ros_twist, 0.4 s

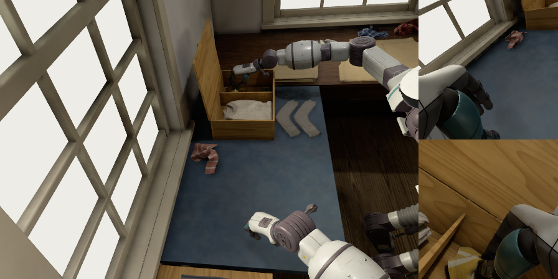R 836 -715 75, 41 0 -91, 91 0 41, 0, tips 20 42 154, 26 61 154, 6 60 154. L 639 273 154, -9 -15 -99, -87 50 0, 40, tips 21 -28 153, 30 -88 155, 6 -88 155. Base. Camera 633 882 1156, 18 -72 -67, -98 -14 -11

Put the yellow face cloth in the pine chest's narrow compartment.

right_twist: {linear: {x: -0.067, y: -0.003, z: -0.035}, angular: {x: 0.00, y: 0.22, z: 0.00}}
right_gripper: {position: 0.000}
right_thumb: {thumb_x: 0.000, thumb_y: 0.000, thumb_z: 0.000}
right_index: {index_x: 0.000, index_y: 0.000, index_z: 0.000}
right_middle: {middle_x: 0.000, middle_y: 0.000, middle_z: 0.000}
left_twist: {linear: {x: 0.000, y: 0.000, z: 0.000}, angular: {x: 0.00, y: 0.00, z: 0.00}}
left_gripper: {position: 0.040}
left_thumb: {thumb_x: 0.000, thumb_y: 0.000, thumb_z: 0.000}
left_index: {index_x: 0.000, index_y: 0.000, index_z: 0.000}
left_middle: {middle_x: 0.000, middle_y: 0.000, middle_z: 0.000}
cmd_vel: {linear: {x: 0.000, y: 0.000}, angular: {z: 0.000}}
